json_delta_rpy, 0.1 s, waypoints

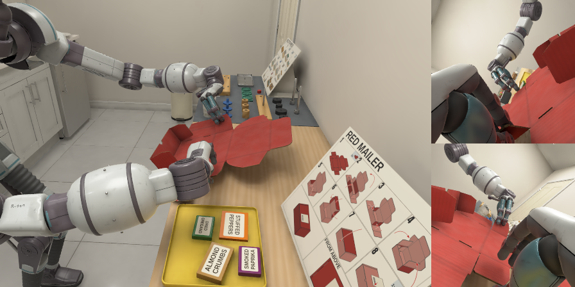R 805 -208 937, 28 54 -79, -9 84 54, 42, tips 21 27 153, 30 89 154, 6 89 154. L 822 135 957, 41 -61 -68, 36 79 -49, 0, tips 21 -40 152, 29 -58 153, 6 -58 151. Base. Camera 848 -1011 1460, -3 88 -47, 100 4 3

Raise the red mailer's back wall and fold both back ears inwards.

{"right": {"position": {"x": -1.9, "y": 13.4, "z": -13.4}, "rotation": {"roll": 0.1, "pitch": -1.4, "yaw": -0.4}, "grip": 0.36, "thumb": {"thumb_x": 0.3, "thumb_y": -0.9, "thumb_z": 0.5}, "index": {"index_x": 0.0, "index_y": 0.9, "index_z": 0.0}, "middle": {"middle_x": 0.3, "middle_y": 0.4, "middle_z": 0.6}}, "left": {"position": {"x": -0.3, "y": -0.2, "z": 0.9}, "rotation": {"roll": 0.4, "pitch": -0.2, "yaw": 0.1}, "thumb": {"thumb_x": 0.3, "thumb_y": -18.4, "thumb_z": -5.3}, "index": {"index_x": -0.4, "index_y": 16.1, "index_z": -7.0}, "middle": {"middle_x": 0.7, "middle_y": 3.6, "middle_z": -2.1}}, "base": {"forward": -0.4, "left": -0.2, "turn_left": 0.0}}
